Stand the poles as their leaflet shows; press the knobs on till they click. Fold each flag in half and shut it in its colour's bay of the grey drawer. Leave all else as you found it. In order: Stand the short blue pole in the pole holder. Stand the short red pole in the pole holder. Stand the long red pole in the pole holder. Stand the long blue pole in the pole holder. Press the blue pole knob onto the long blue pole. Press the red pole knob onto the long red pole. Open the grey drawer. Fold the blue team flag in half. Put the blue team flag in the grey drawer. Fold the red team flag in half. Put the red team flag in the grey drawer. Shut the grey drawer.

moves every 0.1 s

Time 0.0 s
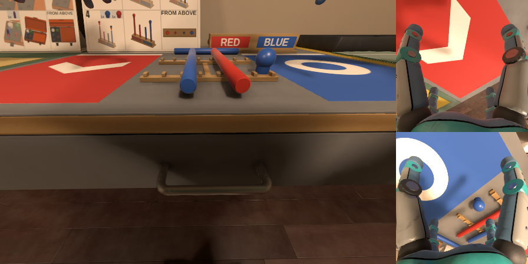C538 R557488316500600499400500498126t500427623i572500623m500572623r428500623e620444282 L443486331501600501600499502126t500573623i573500623m500427623r427500623e387444285 E499538

R500499499 L500498499
R500497499 L500497499
R500494499e500500501 L500494499e500499500
R500490499e500498501 L500490499e500496500
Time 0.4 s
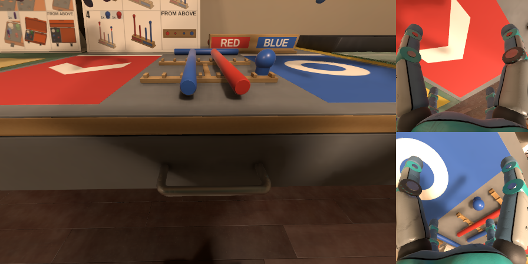C538 R557487316500600499400500498126t500427623i572500623m500572623r428500623e620445282 L443486330501600501600499502126t500573623i573500623m500427623r427500623e387444285 E499538

R500487499e500495501 L500487499e501493500
R500483499e499490500 L500483499e501489499
R500480499e499488500 L500480499e501486499
R500476499501500500500e499485500 L500476499501500500500e501483499
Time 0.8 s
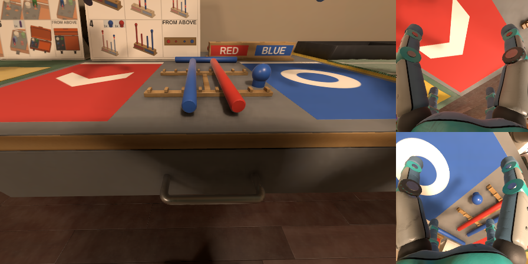C538 R557487316500600499400500498126t500427623i572500623m500572623r428500623e619448283 L443485331501600501600499502126t500573623i573500623m500427623r427500623e387447284 E499538

R500474499e499482499 L500474499e502480499
R500474499e498482500 L500474498e502480499
R500476499e498482500 L500475499e502480499
R500476499e499481499 L500476500e502479499
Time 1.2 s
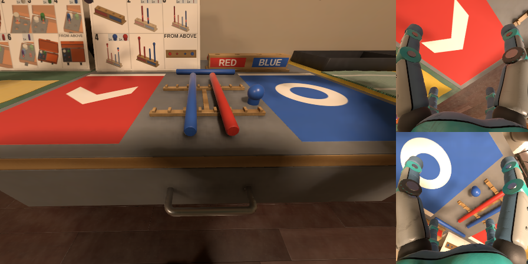C538 R557486316500600500400500498126t500427623i572500623m500572623r428500623e619451283 L443485331501600501600499502126t500573623i573500623m500427623r427500623e388448284 E499538

R500477498e499481499 L500478499e502480499
R500479499e499483499 L500480498e501481499
R500481499e499484500 L500481499e501483499
R500479499e499483500 L500479499e501482500
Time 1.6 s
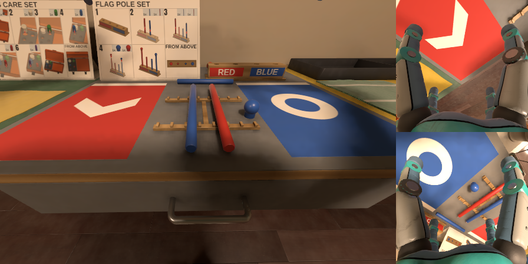C538 R557487316500600500400500498126t500427623i572500623m500572623r428500623e618452282 L443485331501600501600499502126t500573623i573500623m500427623r427500623e389449284 E499538

R500477499e499481500 L500477499e502480499
R500480499e499482500 L500479499e501481499
R500480499e499482500 L500479499e501481500
R500477500e499480500 L500477499e501479499
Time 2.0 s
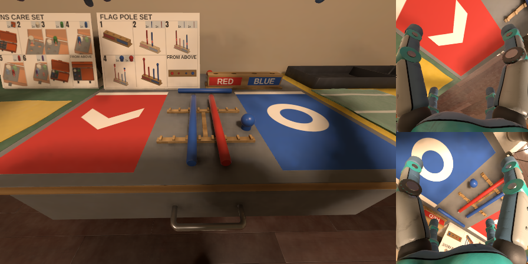C538 R557487316500600500400500498126t500427623i572500623m500572623r428500623e618453282 L443486331501600501600499502126t500573623i573500623m500427623r427500623e389450283 E499538

R500477499e499481500 L500477499500500500500e501479499
R500477498e499482500 L500477499e502480500
R500478499e499482500 L500478499e501481500
R500479500e499482500 L500479499e501481500
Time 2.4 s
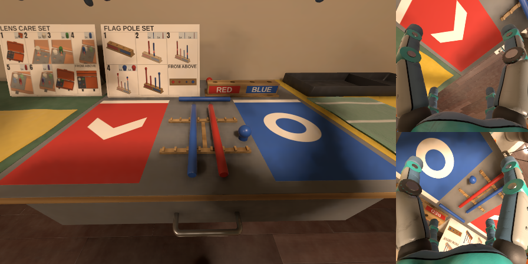C538 R557487316500600500400500498126t500427623i572500623m500572623r428500623e617454282 L443486331501600501600499502126t500573623i573500623m500427623r427500623e390450283 E499538

R500479499e499482500 L500479499e501482500
R500479499e499483500 L500480499e501483500
R500481499e499484500 L500482499e501484500
R500483499e500486500 L500483499e501485500
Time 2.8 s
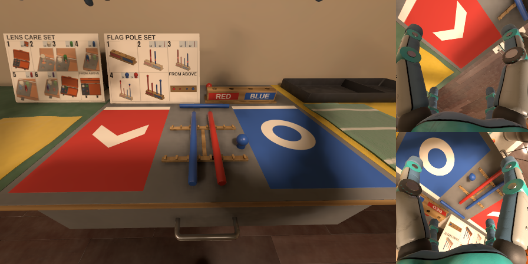C538 R557487316500600500400500498126t500427623i572500623m500572623r428500623e617454282 L443486331501600501600499502126t500573623i573500623m500427623r427500623e390450283 E499538

R500484499e500487501 L500484499e500485500
R500480499e499483501 L500479499e500482500
R500477499e499481500 L500477499e501480500
R500480499e499484500 L500480499e501483500
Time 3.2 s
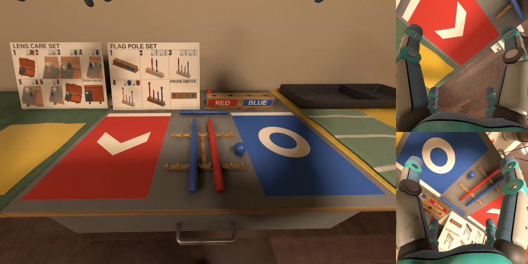C538 R557487316500600500400500498126t500427623i572500623m500572623r428500623e617455282 L443486331501600501600499502126t500573623i573500623m500427623r427500623e390451283 E499538

R500484498e500487501 L500484499e500486500
R500481499499500500500e500484501 L500481499e500483501
R500477499e499481501 L500476499e500479500
R500477499e499481501 L500477499e501479500
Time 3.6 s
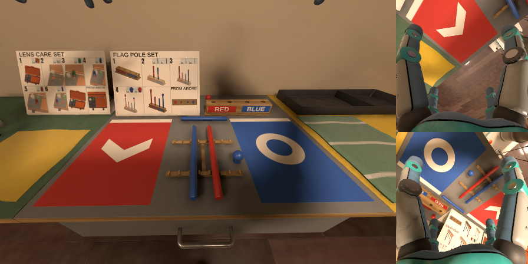C538 R557488316500600499400500498126t500427623i572500623m500572623r428500623e617457283 L443486331501600501600499502126t500573623i573500623m500427623r427500623e390452283 E499538

R500479498e500483500 L500479499e501482500
R500482499e500486500 L500482499e500485501
R500480499e500485501 L500480499e500483501
R500479499e500483501 L500480499e500481500
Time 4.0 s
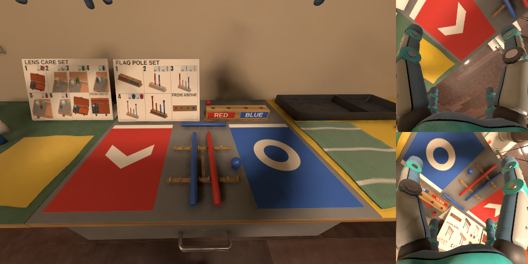C538 R557488316500600499400500498126t500427623i572500623m500572623r428500623e616459283 L443487331501600501600499502126t500573623i573500623m500427623r427500623e390453283 E499538

R500482499e500485500 L501481498e500483500
R500486499e500488500 L500485498e500486501
R500489499e500492501 L500489499e500490501
R500492499e500498501 L500493499
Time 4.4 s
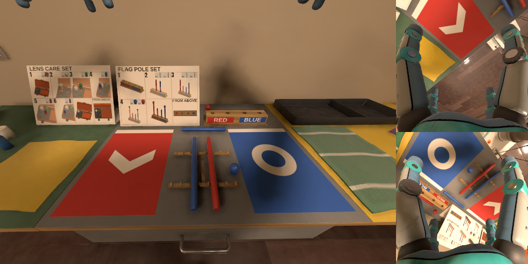C538 R557489316500600499400500498126t500427623i572500623m500572623r428500623e616459283 L443488331500600501600500502126t500573623i573500623m500427623r427500623e390453283 E499538

hold
hold
hold
L500497499
hold
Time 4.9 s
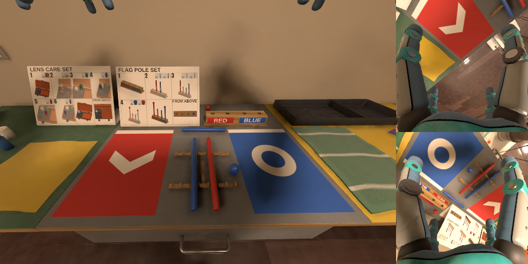C538 R557490316500600499400500498126t500427623i572500623m500572623r428500623e616460284 L443489331501600501600499502126t500573623i573500623m500427623r427500623e390453283 E499538

B500500499
B498500492
B494500481
R501498497 L501498498 B490500467
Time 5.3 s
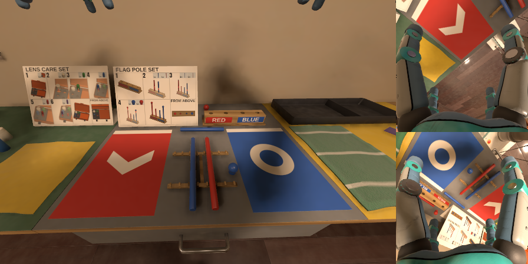C538 R557490316500600499400500498126t500427623i572500623m500572623r428500623e616460283 L443489331501600501600499502126t500573623i573500623m500427623r427500623e390453283 E499538

L502497497500500500500 B487499456
B484498446
R500499499 B482497435
L500499500 B480496424
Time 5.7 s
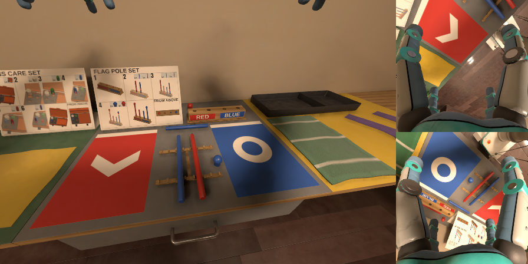C538 R557490316500600499400500498126t500427623i572500623m500572623r428500623e616460284 L443488332501600501600499502126t500573623i573500623m500427623r427500623e390453284 E499538

R501499500 L501499500 B478494414
B476493405
R501498498 L501498499 B477491398
B478489397
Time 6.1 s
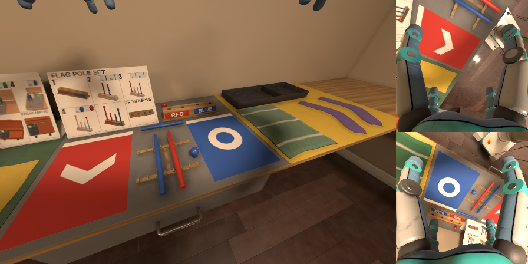C538 R557490316500600499400500498126t500427623i572500623m500572623r428500623e616460284 L443488332501600501600499502126t500573623i573500623m500427623r427500623e391453284 E499538

B479487398
R500499501 B480486401
B483483409
B487481418
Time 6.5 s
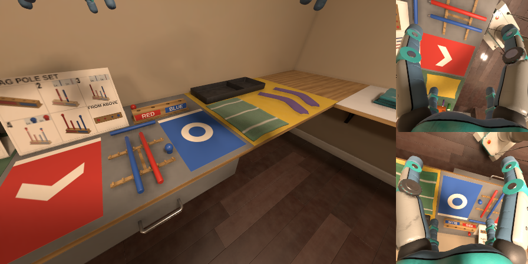C538 R558490316500600499400500498126t500427623i572500623m500572623r428500623e617460284 L443488332501600501600499502126t500573623i573500623m500427623r427500623e391453285 E499538

B490479428
B493478438
R499499500 B496477453
L499499499
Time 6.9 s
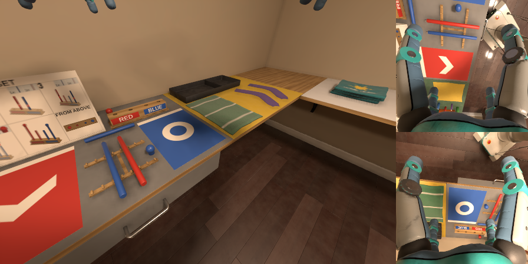C538 R558490316500600499400500498126t500427623i572500623m500572623r428500623e616460284 L443488332501600501600499502126t500573623i573500623m500427623r427500623e391453284 E499538

R499499501 B506474488
R498499501 L498499500 B516473495
L501499501 B528473507
B537474510
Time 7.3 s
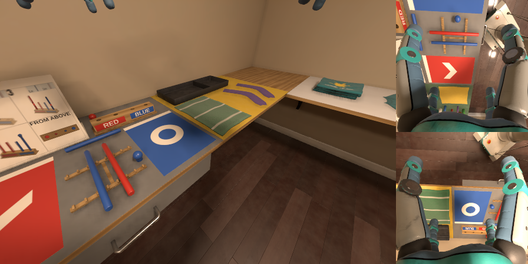C538 R557490316500600499400500498126t500427623i572500623m500572623r428500623e616461285 L443488331500600501600500502126t500573623i573500623m500427623r427500623e390453285 E499538

L498501503 B545474506
B553475503
B560475501
B565475500
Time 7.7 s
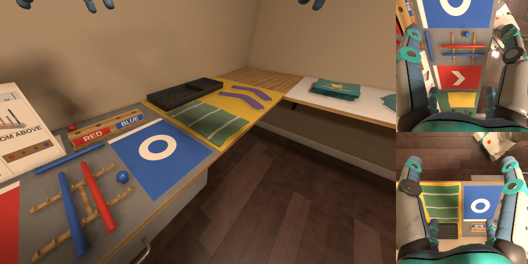C538 R557490316500600499400500498126t500427623i572500623m500572623r428500623e616460284 L443488331501600501600499502126t500573623i573500623m500427623r427500623e390453284 E499538

B569475498
B570475497
B569476498
R501498498 B567476500
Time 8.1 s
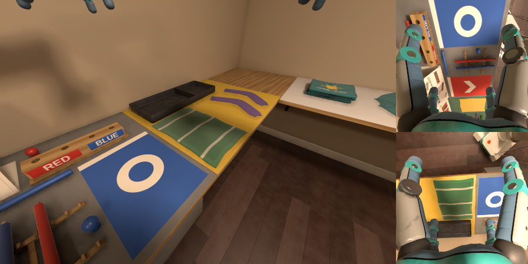C538 R557490316500600499400500498126t500427623i572500623m500572623r428500623e616460283 L443488331501600501600499502126t500573623i573500623m500427623r427500623e390453283 E499538

B562476502
B556476504
B548476507
B539476510
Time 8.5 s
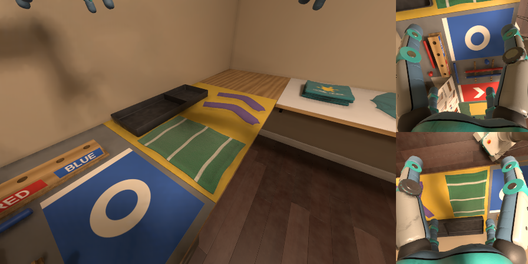C538 R557490316500600499400500498126t500427623i572500623m500572623r428500623e617460284 L443488331501600501600499502126t500573623i573500623m500427623r427500623e390453286 E499538

B529476513
B519476517
hold
B501475526
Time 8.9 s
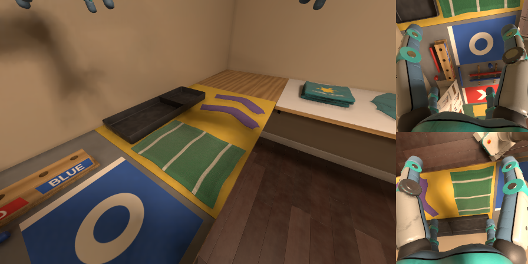C538 R557490316500600499400500498126t500427623i572500623m500572623r428500623e615460285 L443488331501600501600499502126t500573623i573500623m500427623r427500623e389453281 E499538

B498476518
R499498498 B498478508
L502499500 B498479515
B498479524
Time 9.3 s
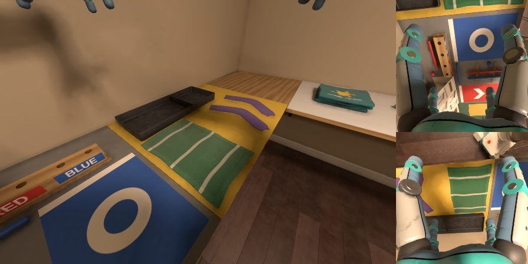C538 R557490316500600499400500498126t500427623i572500623m500572623r428500623e615460285 L443488331501600501600499502126t500573623i573500623m500427623r427500623e389453282 E499538

B497480528
B497481532
B497483534
B497484541
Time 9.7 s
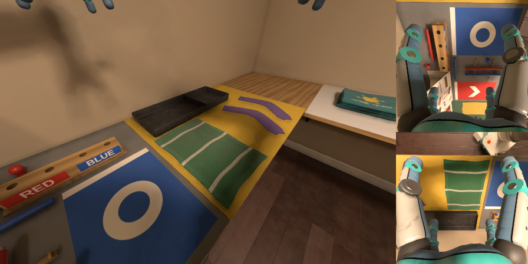C538 R557490316500600499400500498126t500427623i572500623m500572623r428500623e616460284 L443488331501600501600499502126t500573623i573500623m500427623r427500623e390453284 E499538

R499499501 L499499500 B496485548
B496487552
B496489554
R501499499 B497491559
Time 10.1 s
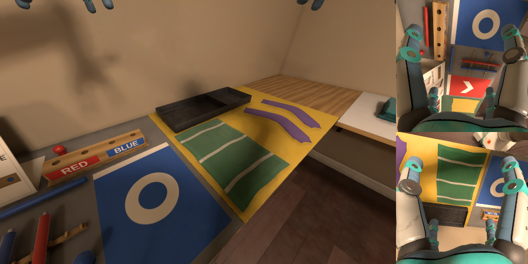C538 R557490317500600499400500498126t500427623i572500623m500572623r428500623e616460284 L443488331501600501600499502126t500573623i573500623m500427623r427500623e390453284 E499538

L500499500 B497493565
B497495570
R498499500 L498499499 B497497574
B497499576
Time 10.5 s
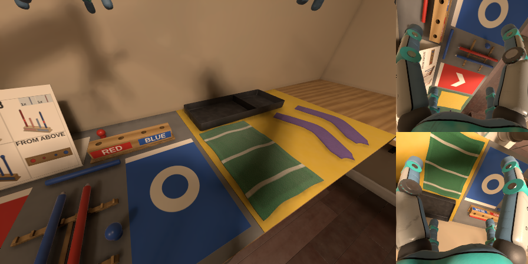C538 R557490317500600499400500498126t500427623i572500623m500572623r428500623e616460284 L442488331501600501600499502126t500573623i573500623m500427623r427500623e390453284 E499538

B497502578
B498504581
B498507585
R499499501 L499499501500499500500 B497509587
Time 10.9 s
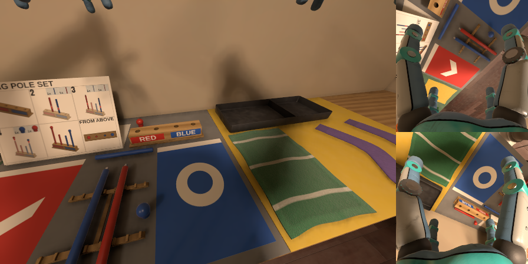C538 R556490317500600499400500498126t500427623i572500623m500572623r428500623e613460288 L442488331501600501600499502126t500573623i573500623m500427623r427500623e388453280 E499538

L499499500 B497512587
B497515588
B496518587
B495520587
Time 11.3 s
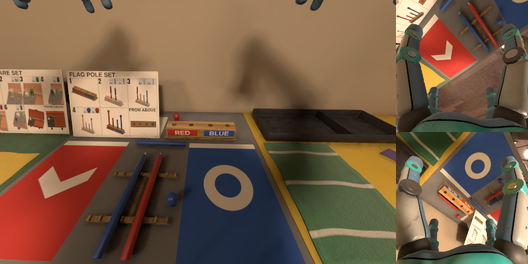C538 R556490317500600499400500498126t500427623i572500623m500572623r428500623e616460284 L442488331501600501600499503126t500573623i573500623m500427623r427500623e390453283 E499538

R500499499 B495523588
B495526588
B495530588
L500499500 B496532592
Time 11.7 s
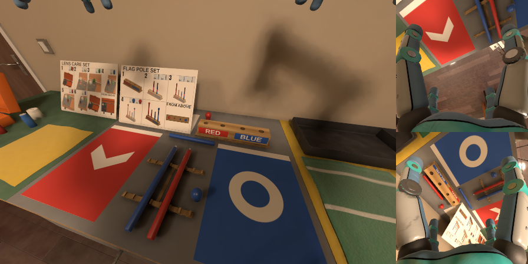C538 R556490317500600499400500498126t500427623i572500623m500572623r428500623e615460284 L442488331501600501600499503126t500573623i573500623m500427623r427500623e390453283 E499538

B498534595
B500537593
R498499501500499500500 B502540582
B502542569
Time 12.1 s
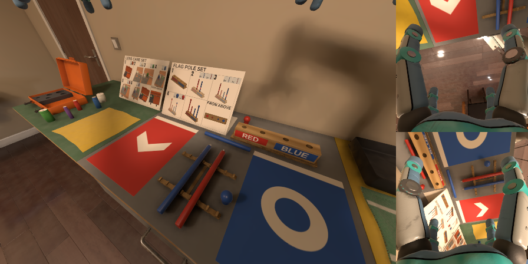C538 R556490317500600499400500498126t500427623i572500623m500572623r428500623e613461289 L442488331501600501600499503126t500573623i573500623m500427623r427500623e387453279 E499538

B502545554
B501548549
B500549558
B500552556
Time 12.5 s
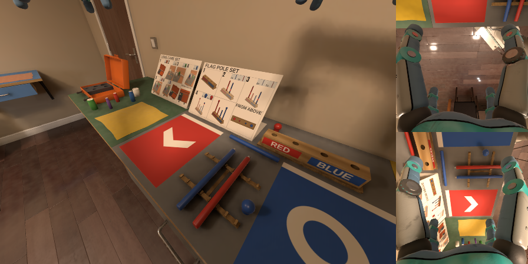C538 R556490317500600499400500497126t500427623i572500623m500572623r428500623e613461287 L442488331500600501600500503126t500573623i573500623m500427623r427500623e388453281 E499538

B500554551
B501555545
B501558532
R501499499500501500500 L501499500500501500500 B500560522
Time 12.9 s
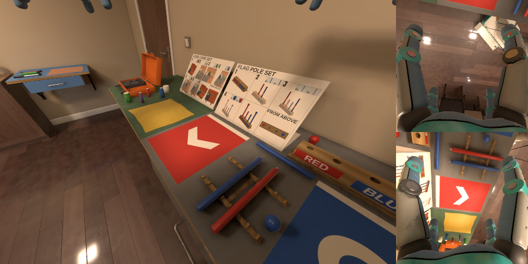C538 R556490317500600499400500497126t500427623i572500623m500572623r428500623e615461284 L442488331501600501600499503126t500573623i573500623m500427623r427500623e389453283 E499538

B499562519
B498562529
B498563528
B499565516
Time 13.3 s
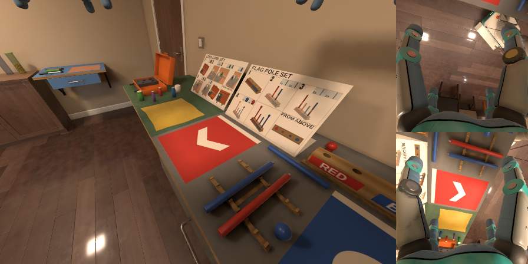C538 R556490316500600499400500498126t500427623i572500623m500572623r428500623e616461285 L442488331501600501600499502126t500573623i573500623m500427623r427500623e390453284 E499538

L501500502 B499566510
B499566503
hold
hold
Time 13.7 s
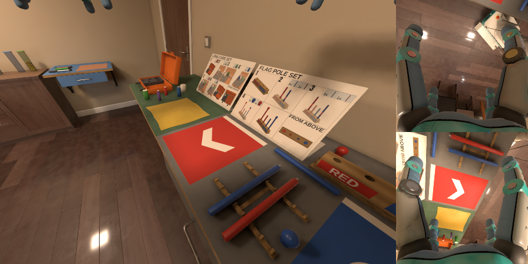C538 R556490316500600499400500498126t500427623i572500623m500572623r428500623e616460283 L442489331501600501600499502126t500573623i573500623m500427623r427500623e390453283 E499538

L501498498
hold
hold
hold
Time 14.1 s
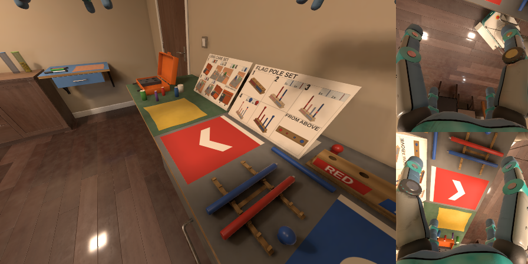C538 R556490316500600499400500498126t500427623i572500623m500572623r428500623e615460284 L442488331501600501600499502126t500573623i573500623m500427623r427500623e389453283 E499538

hold
hold
hold
hold
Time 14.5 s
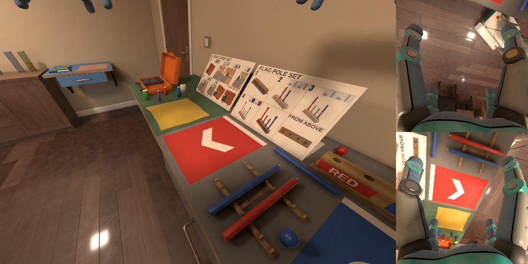C538 R556490316500600499400500498126t500427623i572500623m500572623r428500623e616460284 L442488331501600501600499502126t500573623i573500623m500427623r427500623e390453283 E499538

B500500502 E499500
R499498499 L499498498 E484501
R496498500500499500500 L496498497500499500500 E455501
R495501505 L494501500500499500500 E421502
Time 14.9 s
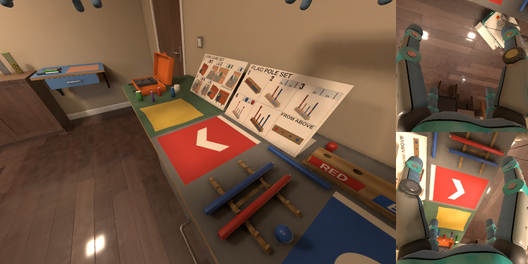C538 R550490320500600499400500491126t500427623i572500623m500572623r428500623e611460291 L435488327500600501600499509126t500573623i573500623m500427623r427500623e386453276 E495538

R499499499 L498499497 E394503
R504497494 L504496497 E382504
R506498496 L506497500500501500500 E388504
R502500500500501500500 L502499503 E413503
